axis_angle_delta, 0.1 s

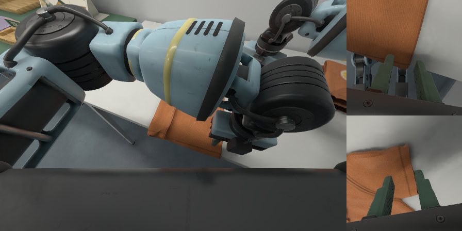R 553 -270 849, 0 0 -100, -71 -71 -1, 32. L 310 -138 847, 0 0 -100, -28 -96 0, 31. Base. Head 0 60. Camera 216 0 1170, 50 0 -87, 0 -100 0

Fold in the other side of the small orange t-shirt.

right position: -0.1 -0.2 -1.2; rotation: 0.86 0.11 0.50 0.1
left position: -0.1 -0.2 -1.2; rotation: 0.71 0.02 -0.70 0.7
